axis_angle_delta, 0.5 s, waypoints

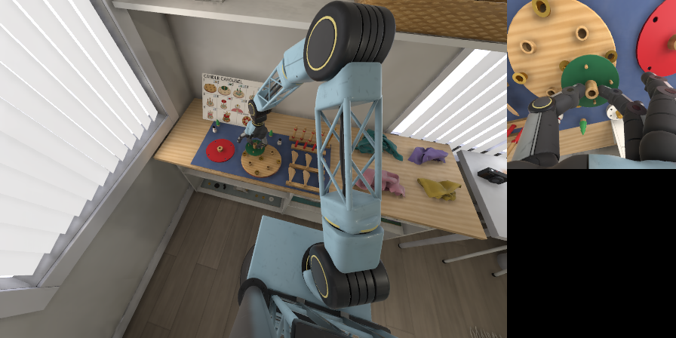R 620 378 115, 3 7 -100, 26 96 7, 18, tips 0 -22 175, 30 94 176, 0 19 177, -30 94 176. Base. Camera 5 221 899, 49 13 -86, 26 -96 0

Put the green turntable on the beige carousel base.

position: -3.8 -5.0 -1.6; rotation: -0.59 0.81 0.02 0.7; gripper: 0.3; thumb: 0.0 1.3 -0.5; index: 0.0 0.0 0.0; middle: 0.0 -2.1 -0.8; ring: 0.0 0.0 0.0
base: 0.0 0.0 0.0
